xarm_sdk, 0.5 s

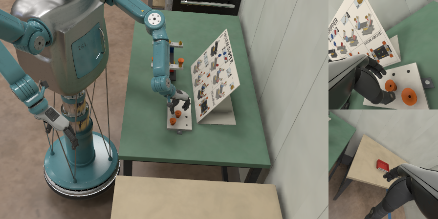R 338 -455 1153, 0 0 -100, 100 0 0, 96, tips 15 -12 123, 21 106 124, 4 106 125. L 549 99 916, 0 0 -100, -53 -85 0, 49, tips 15 -15 124, 21 -79 125, 4 -79 126. Base. Camera 973 -1061 2198, -27 63 -72, 88 47 8
right.set_servo_cartesian([338.4, -455.3, 1153.2, 179.9, 0.0, 90.0])
right.set_gripper_position(850)
right.move_thumb(15.0, -12.0, 123.1)
right.move_index(21.2, 105.6, 124.3)
right.move_middle(4.0, 106.3, 125.3)
left.set_servo_cartesian([549.2, 98.6, 916.4, -179.8, -0.1, -31.8])
left.set_gripper_position(432)
left.move_thumb(14.6, -15.1, 124.2)
left.move_index(21.4, -78.9, 125.0)
left.move_middle(3.9, -78.9, 125.5)
base.move(0.0, 0.0, 0.0)

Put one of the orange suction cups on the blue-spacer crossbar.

right.set_servo_cartesian([338.4, -455.2, 1153.1, 179.9, 0.0, 90.0])
left.set_servo_cartesian([549.0, 99.0, 892.1, -179.8, -0.1, -31.8])
left.set_gripper_position(242)
left.move_thumb(15.7, -27.9, 123.3)
left.move_index(21.4, -66.1, 125.0)
left.move_middle(3.9, -68.5, 124.9)
base.move(0.0, -0.1, 0.0)
